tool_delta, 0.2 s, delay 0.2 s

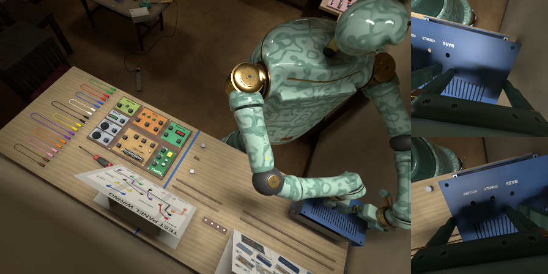R 561 872 165, 9 99 -5, 88 -10 -47, 110. L 693 869 93, -9 99 5, 88 11 -47, 110. Base. Camera 1034, 9 89 44, 100 -10 0

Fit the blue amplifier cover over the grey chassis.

R517508504500501499500 L516495506505500500500 B500500500
